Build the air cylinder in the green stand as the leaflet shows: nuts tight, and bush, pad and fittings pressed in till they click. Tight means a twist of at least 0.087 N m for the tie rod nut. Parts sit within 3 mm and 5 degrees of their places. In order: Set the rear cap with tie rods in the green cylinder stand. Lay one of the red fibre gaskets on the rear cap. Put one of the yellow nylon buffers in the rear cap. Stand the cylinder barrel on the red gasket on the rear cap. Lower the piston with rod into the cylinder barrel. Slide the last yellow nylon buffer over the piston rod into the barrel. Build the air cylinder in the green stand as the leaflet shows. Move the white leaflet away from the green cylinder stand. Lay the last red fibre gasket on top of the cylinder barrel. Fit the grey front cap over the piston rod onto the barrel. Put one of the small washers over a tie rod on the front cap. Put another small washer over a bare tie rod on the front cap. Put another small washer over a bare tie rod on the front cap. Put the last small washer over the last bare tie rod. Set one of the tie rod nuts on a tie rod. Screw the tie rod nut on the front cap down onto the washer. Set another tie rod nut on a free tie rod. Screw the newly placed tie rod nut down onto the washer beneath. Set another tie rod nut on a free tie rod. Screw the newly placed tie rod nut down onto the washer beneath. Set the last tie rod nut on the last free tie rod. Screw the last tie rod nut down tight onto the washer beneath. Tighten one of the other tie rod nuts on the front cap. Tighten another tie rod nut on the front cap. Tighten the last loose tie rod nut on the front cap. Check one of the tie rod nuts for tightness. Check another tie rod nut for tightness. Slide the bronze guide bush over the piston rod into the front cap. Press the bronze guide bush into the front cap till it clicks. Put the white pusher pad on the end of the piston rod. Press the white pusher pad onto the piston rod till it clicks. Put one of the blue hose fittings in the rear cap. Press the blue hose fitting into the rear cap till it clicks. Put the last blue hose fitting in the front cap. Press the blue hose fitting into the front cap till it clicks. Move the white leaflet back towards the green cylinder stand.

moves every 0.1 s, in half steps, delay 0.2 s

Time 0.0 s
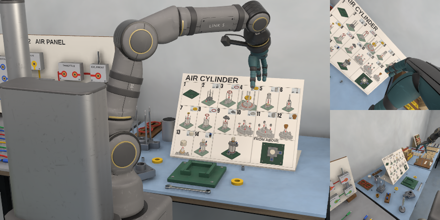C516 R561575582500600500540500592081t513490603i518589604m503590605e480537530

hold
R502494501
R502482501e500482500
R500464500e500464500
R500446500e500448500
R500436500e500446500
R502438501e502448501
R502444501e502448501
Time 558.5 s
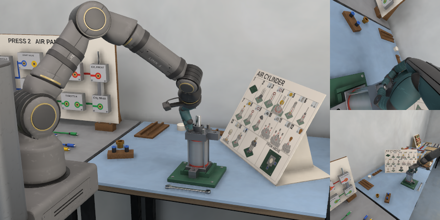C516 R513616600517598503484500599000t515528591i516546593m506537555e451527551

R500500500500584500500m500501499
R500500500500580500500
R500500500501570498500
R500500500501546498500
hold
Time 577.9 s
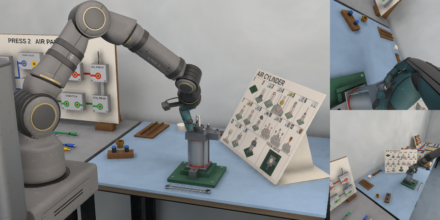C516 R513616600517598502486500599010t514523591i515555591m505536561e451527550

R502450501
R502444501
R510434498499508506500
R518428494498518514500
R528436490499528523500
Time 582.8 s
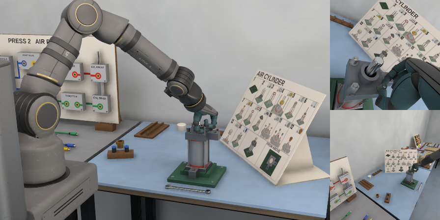C516 R525616594492598515587500549000t513529591i516548593m505536555e446526554

R502500501500494500500t500497500i499503500
Rt501494500i499507499m500500501
R500500500500498500500t501496500i499505499m500500503
Rt501499500m500500504
Rt501501500m500500504
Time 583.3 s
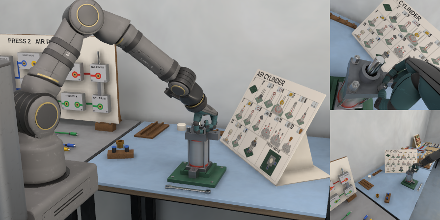C516 R525617594491599514585500553006t513525591i515551593m505536557e447526553

R500496500m500500503
R500482500t501501500
R500462500
R500432500
R499406502
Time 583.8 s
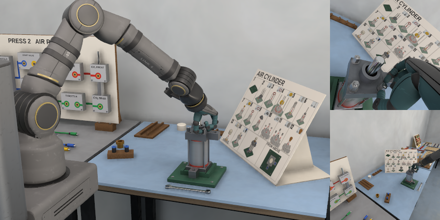C516 R525617594491599514585500553009t514524591i515555592m505536561e446526553

R498380504498498499500
R496370509496492498500e458478486
R492382523490474493500e469486491
R486406538483454488500e483494499
R481440549477440482500
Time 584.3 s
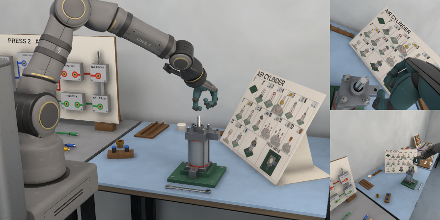C516 R524596595492599514584499555008t514525591i515555592m505536562e439521550

R478470551479434478500
R477500553481432474500
R478524551485434474500
R480558546489442476500
R484588537491454481500
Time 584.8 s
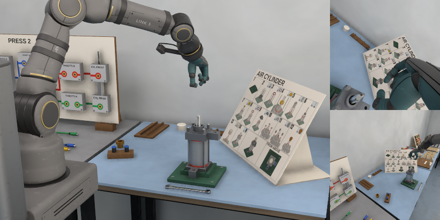C516 R521583604503600498555500583008t514525591i515555592m505536562e437520551

R491610522495470487500
R496616509
R499600502
R500578500
R500546500
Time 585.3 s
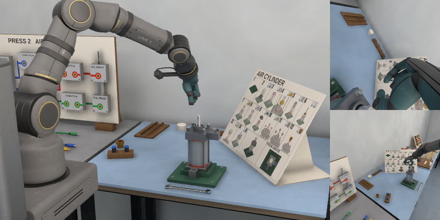C516 R518601611517598495526500597008t514525591i515555592m505536562e442524554

hold
hold
hold
hold
hold
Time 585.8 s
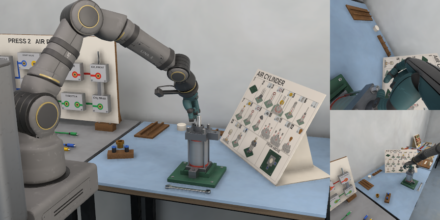C516 R518612611517598495526500597008t514525591i515555592m505536562e445526555

R502512501
R502524501
R502530501501502503500
R502526501
hold
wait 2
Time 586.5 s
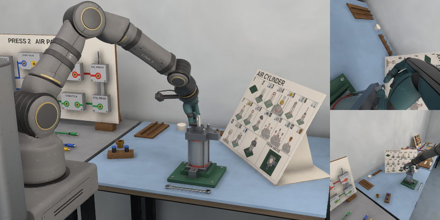C516 R518615611517598495526500596008t515525591i515555592m505536562e447528556

hold
R501502498500502500500t499504500i500495500
R502502496
Ri500495500
R503500499500498500500i501495500
R504500502500504500500i501495500e492502508
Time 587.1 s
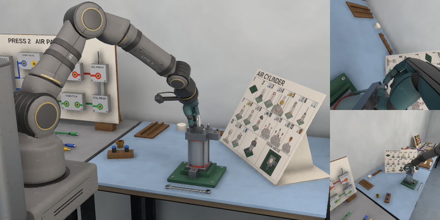C516 R518617610516599495528500596004t515527591i515551592m505536562e447528556

R504500502500514500500t499502500i500499500
R502500501500522500500t499499499i500499499
R503500499500528500500t500504497i501496497
R502500501500532500500t500505497i501494497m500500499
R500500500500534500500m500500498
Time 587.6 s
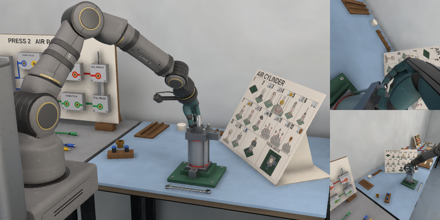C516 R518617610516599494536500593003t515527591i515548592m505536562e446528557

R500500500500524500500t501506498i501494498
Ri501494497m500500497
R501500498500504500500t501507497i501493497
Rt501508496i501493496m500500497
hold
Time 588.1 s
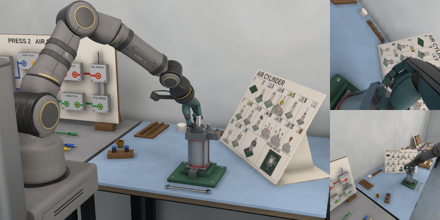C516 R518617610515599491552500586002t514528590i516547592m505536559e442528560

Rt501507497i501494497
R500500500500498500500t500502499i500498499m500500501
R500500500500496500500t500499500i500501500
R500500500500492500500t500498500
R502500501500490500500t501498500i500502500
Rt501497500i500502500
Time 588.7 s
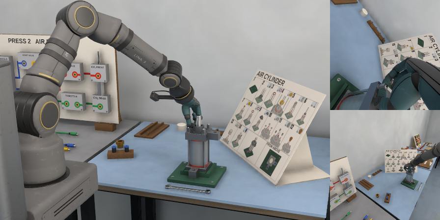C516 R518617610515598491551500586003t514527590i515548592m505536558e442528560

Rt500496500i499504500
Ri499505500m500500501
Rt500500501m500500503
Rt500502500
R500496500m500500503
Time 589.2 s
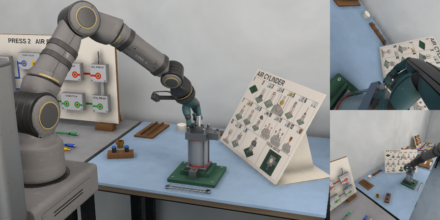C516 R518617610515598492547500588009t514523590i515553592m505536558e443528559

R500484500
R500466500
R500438500
R500420500
R500418500
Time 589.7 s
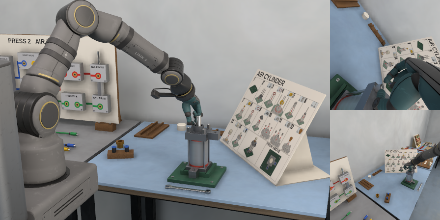C516 R518615610515598492547500588008t514525590i515555592m505536562e442527559

R500432500
R500458500
hold
R500494500
hold
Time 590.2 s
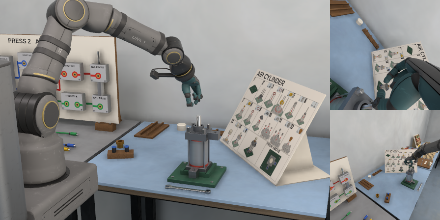C516 R518599610515598492547500588008t514525590i514555592m505536562e437523556

hold
Rt500499501i500501501m500500501
Rt500494507i499508509m499500510
Rt500481514i500520514m498512530
Rt500472513i501529511m498532540
Rt499472506i503525503m499550532
Rt498482500i504513499m500539515
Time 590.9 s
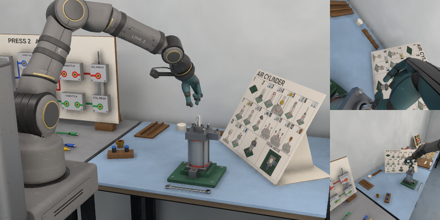C516 R518599610515598492547500588013t514522594i514559598m505535567e437523556

Rt499490498i503505498m500527502
Rm500512500
hold
R498498504500498500500t500508501i500499500m500495500
R488492512499494502500t500514502i500493500m500488500
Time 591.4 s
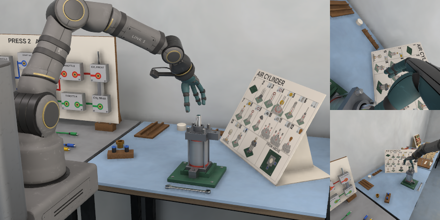C516 R518599610515598492547500588081t513490603i517585606m503587605e437523556

R472488525499488502500t499516501i500491500
R447492547500478504500t499513500m500488500
R426502566502470505500t500509500i500493499m500489500
R411514580503464508500t500505500i500493500m500495500
R405522583503462508500i500497500m500495500e488506517
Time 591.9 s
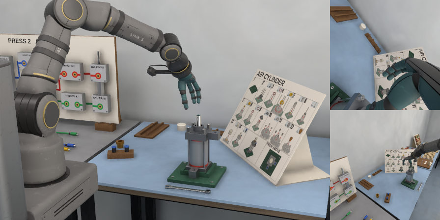C516 R514598614515599493542500591059t513505605i517576606m503577606e435523556

R405530583503462508500i500496500m500498500
R405534583501462507500t500509499i500496499m500497499
R408538582501462507500t500501500i500499500m500499500
R408540582501462507500t500499500i501500500
R409544581501462507500
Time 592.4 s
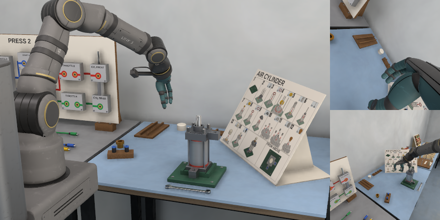C516 R496602630511599498518500598047t513510605i517570606m504569606e433524559

R409546581501464509500
R411550580501464509500
R414554578499464508500
R416562575499464506500
R418566574499466506500
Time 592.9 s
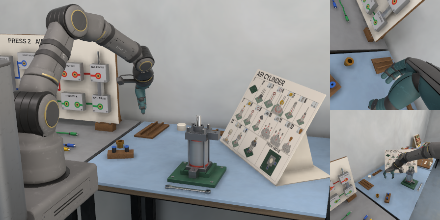C516 R476611647506600500490501600045t513511604i518569606m504568605e434531567

R423576567499470506500e499576554
R435580559499474506500
R454578541500482504500
R475564524501488503500
R490538509
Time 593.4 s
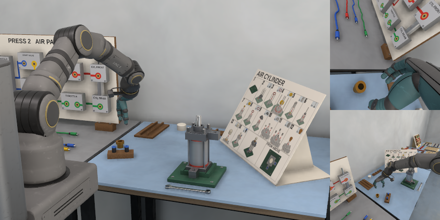C516 R456627664501600499464501593045t513511604i518569606m504568606e435546579

hold
hold
hold
hold
hold
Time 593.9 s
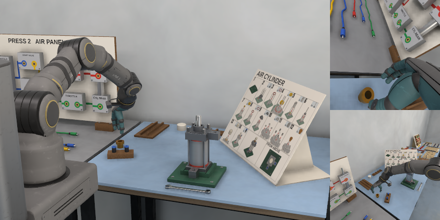C516 R452636667500600500459500591045t513511604i518569606m504568606e436553582

hold
R503498499
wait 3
R500502500
R500518500
R501536498
R501548498
R503548499
R502540501
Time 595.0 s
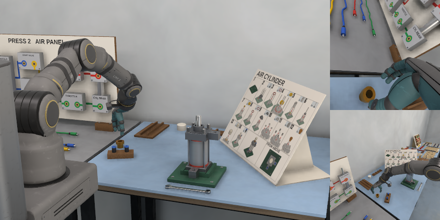C516 R453638667500600500459500591045t513511604i518569606m504568606e436554583

R501530498
R501518498
hold
hold
hold
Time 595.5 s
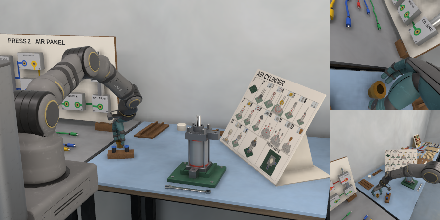C516 R453646667500600500459500591045t513511604i518569606m504568606e438559584

Rt500503500i499497500m500497500
Rt500505500i499495500m500495500
Rm500495500
Rt500504500i500495500m500494500
Rt500504500i500494500m500495500
Rt500504500i500494500m500494500
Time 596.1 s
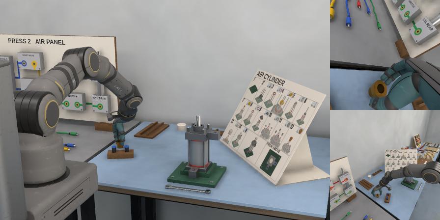C516 R453647667500600500459500591038t513514605i517565606m504564605e438560584

Rt500504500i500494500m500494500
Rt500504500i500494500m500494500
Rt500499500i500499500m500494500
Rt500501499i500498499m500499499
R500500500t500507499i500495499m500499499
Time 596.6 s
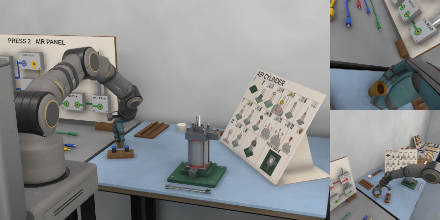C516 R453647667500600500459500591027t513518605i517558606m504556606e438560584

Rt501514497i500492498m500498498
Rt501512498i500493499
Rt501511498i500493498m500496499
hold
Rt501511498
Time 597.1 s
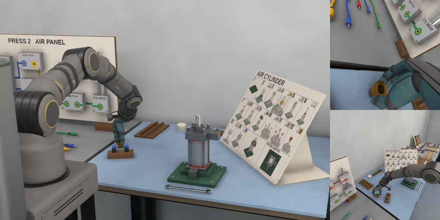C516 R453647667500600500459500591024t513519604i518556606m503555605e438560584

hold
Rt501512497i499493498
R501496498
R501484498t501513497
R500468500i500492498
R500456500
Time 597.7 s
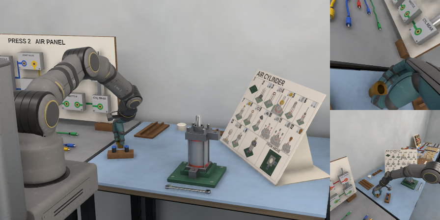C516 R453647667500600500459500591024t513519604i518556605m503555605e438560584

R503448499m500496498
R510434491t501514497i499491498m500495498
R519420482
R535406465500498500500e497436471
R553402449
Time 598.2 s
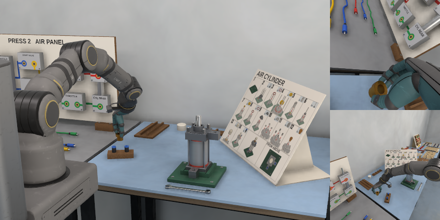C516 R453639667500600500459500591024t513519604i518556605m503555605e437554582

R569404436
R577414427500498500500
R582424420500496500500
R586432415
R589438414498496499500
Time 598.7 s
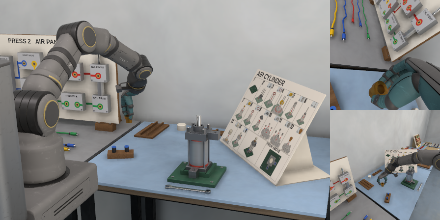C516 R464618657500600500458500591023t513519604i518556606m503555605e438540574

R592444413
R593450411497496501500
R593454409
R595458410500496500500e533498473
R596460408500496500500
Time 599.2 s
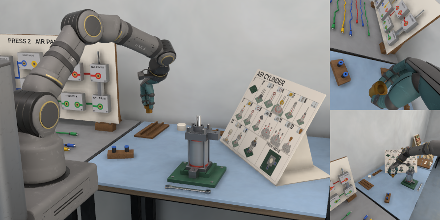C516 R483605638500600500456500590023t513519604i518556606m503555605e444533564

R596464408
R597470407500496500500
R597476407
R593484409500496500500
R579498423
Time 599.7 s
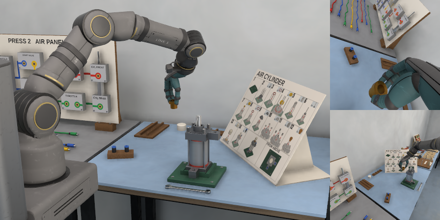C516 R502597621500600500453500588023t513519604i518556606m503555605e453533558

R560510441
R536512467
hold
hold
hold
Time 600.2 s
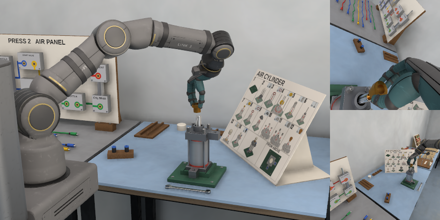C516 R519596604500600500452500587023t513519604i518556606m503555605e463540554

hold
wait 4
R498508499
R498516499
R498526499
R500530500
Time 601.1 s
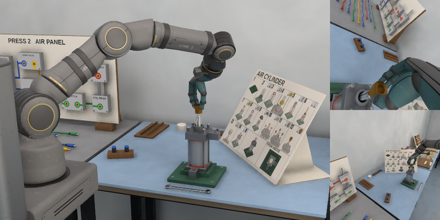C516 R520596603500600500452500588023t513519604i518556606m503555605e463540554

R500536500
R500538500
R500528500
hold
hold
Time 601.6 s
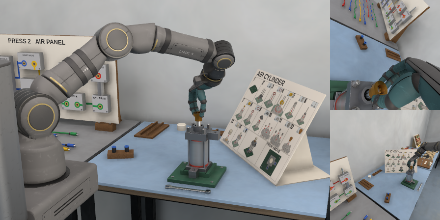C516 R520603603500600500452500588023t513519604i518556606m503555605e464541554

hold
R500506500
R500510500
R500516500
R500514500
R500514500
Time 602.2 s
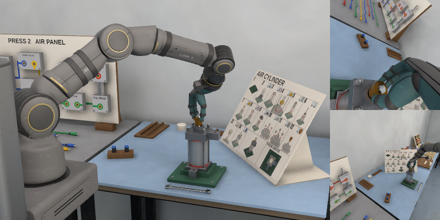C516 R520606603500600500452500588023t513519604i518556606m503555605e464542554

R500514500
hold
hold
hold
hold
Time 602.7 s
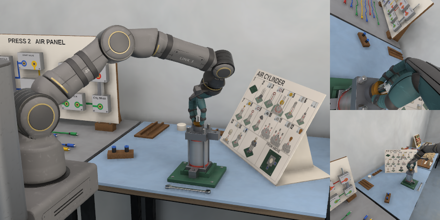C516 R520609603500600500452500587023t513519604i518556606m503555605e465543555

Rt500507499i500495499m501498500
Rt500499500i500499500m500499500
Ri500501500m500501500
Rt500499500i500502500m500502500
Rt500499500i500503500m500503500
Rt500498500i500503500m500503500
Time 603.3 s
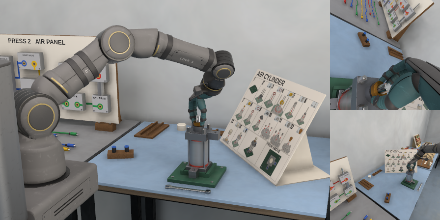C516 R520609603500600500452500588027t512517605i518557606m503556606e465543555

R499500502t500494500i500508500m500508500
Rt500496500i500506500
Rt500498500
hold
hold
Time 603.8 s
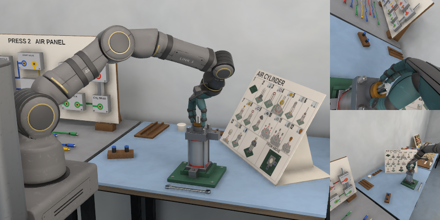C516 R520609603500600500452500588039t512513605i518565606m503564606e465543555

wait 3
R503488499
R503478497
R503478497
hold
hold
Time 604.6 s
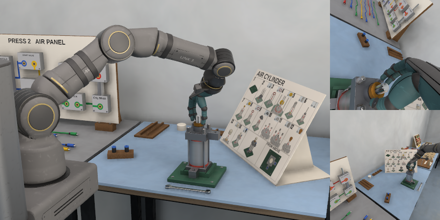C516 R521607603500600500452500588039t512513605i518565606m503565606e465543554

hold
Rt500504500i500495500m500496500
Rt500506500i500493500m500494500
Rt500506500i500493500
Rt500505500i500492499m500494499
Rt500505500i500492499m500494499
Rt500504500i500493500m500494500
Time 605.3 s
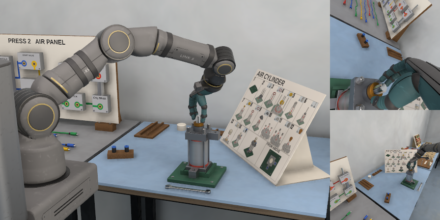C516 R521606602500600500452500588031t512517605i518560606m503561606e465542554

Rt500505500i500495500m500495500
Rt500505500i500495500m500495500
Rt500505500i500493500m500495500
Rt500505500i500499500m500495500
Rt500500499m500495500
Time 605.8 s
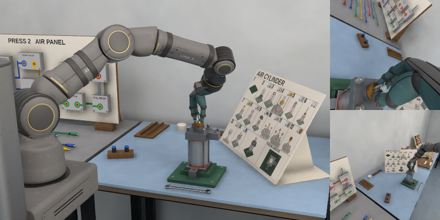C516 R521606602500600500452500588016t513523605i518551606m503553605e465542554

Rm500495500
Rt500504499i500495499m500500499
Rt501508499i499493498m500500499
hold
hold
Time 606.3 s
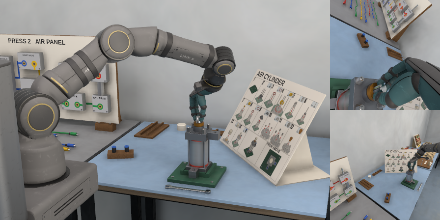C516 R521606602500600500452500588011t513525604i518549606m503547605e465542554

hold
R500508500
R500514500
R500520500
R502524501
R502528501497498501500t500507498m500499499
R502534501e504516511
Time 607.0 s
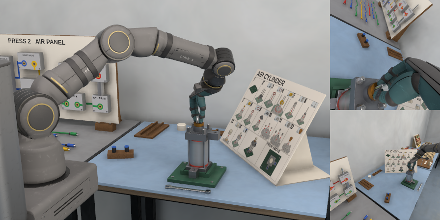C516 R520607602500600500452500587010t513526605i517549606m503548605e465542554

Ri500494499e502514510
Rt501508498
hold
hold
R503524497t500507499i500497499
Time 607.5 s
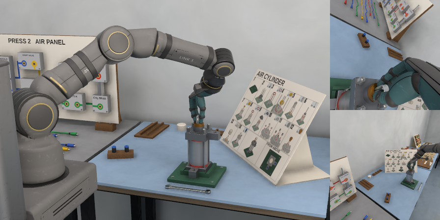C516 R520608603500600501451500587010t513525605i517547606m503547604e465543555

R503512497t500502500i500499500
R503498497t500499500i500501500m500501500
R503484499t500498500i500501500m500502500
R503472499t500498500i500502500m500503500
R503464499t500497500i500502500m500503500
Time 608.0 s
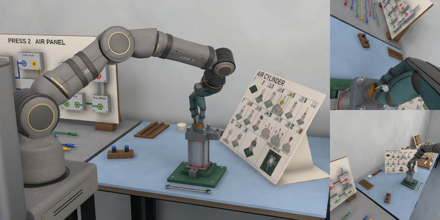C516 R520607603500600500451500587011t513524605i518547606m503548604e465543555

R501472498t500495499i500506499m500506500
Rt500491499i500515498m500511500
Rt500493500i500514499m500511501
Rt500496500i500509500
hold
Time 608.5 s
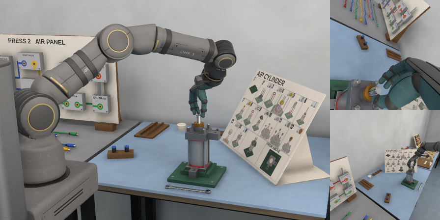C516 R521602602500600499451501587028t512517604i518558605m503557604e464542554

R499496502t500501500i500499500
R499472502i500499500
R499446502
R500428500
R501432498
